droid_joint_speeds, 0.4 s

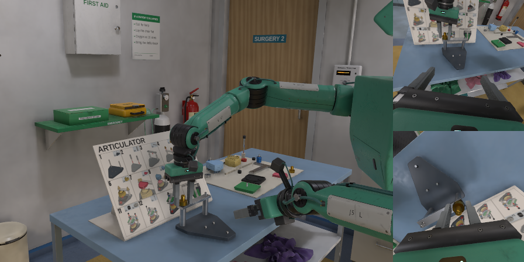R joints 94 3 -113 64 -76 72 113, 684 32 98, 1 -1 -100, 82 57 0, 35. L joints 46 78 -70 136 59 -20 8, 466 194 156, 50 -71 -50, -82 -57 -1, 110. Torso joints 696. Base. Camera 537 1056 540, 10 -97 -21, -99 -11 3

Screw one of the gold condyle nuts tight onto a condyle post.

[-0.06, 0.03, 0.12, 0.01, -0.12, 0.07, -1.94, 0.69, 0.00, 0.00, 0.00, 0.00, 0.00, 0.00, 0.00, 0.00, 0.000, 0.000, 0.000, 0.000]
